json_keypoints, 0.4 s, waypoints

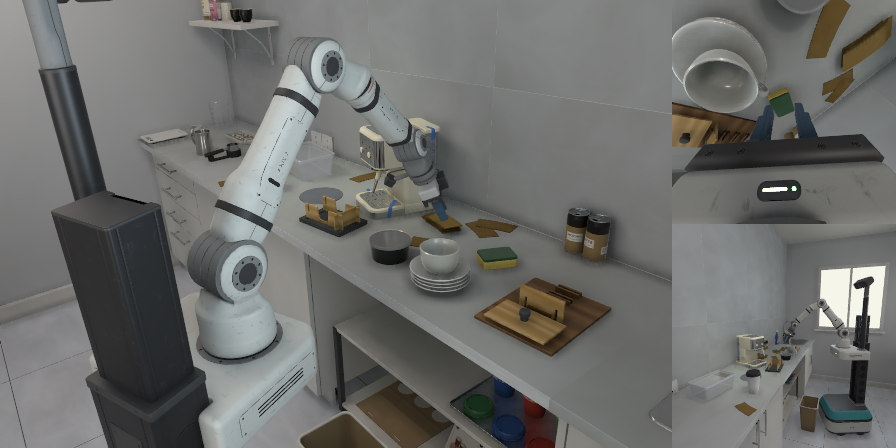R 689 -137 175, 42 -20 -89, 83 48 28, 30. Base. Camera -544 -682 758, 74 53 -41, 56 -83 -6
{"arm": {"points": [638.8, -112.4, 281.2, 668.0, -148.9, 167.9, 709.7, -124.7, 182.0]}, "base": [0.0, 0.0, 0.000]}

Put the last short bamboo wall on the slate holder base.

{"arm": {"points": [624.2, -236.4, 252.5, 618.7, -286.6, 140.8, 668.2, -280.9, 147.1]}}
